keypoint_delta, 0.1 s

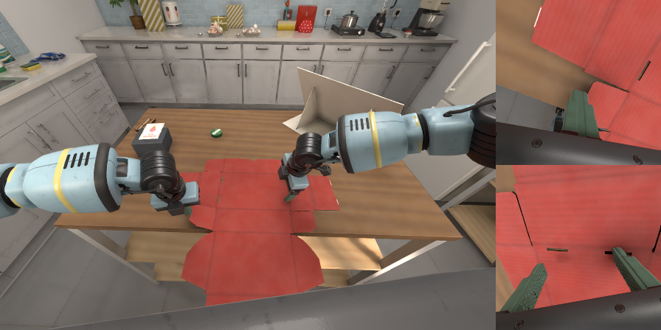R 129 506 393, -13 96 23, 13 25 -96, 90. L -182 493 284, 2 99 13, 98 -5 17, 0. Base. Head -7 46. Camera 533, 0 72 70, 100 0 0

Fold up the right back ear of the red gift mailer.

R502513498499495509498502501 L491495502504499500504500500 B500500500
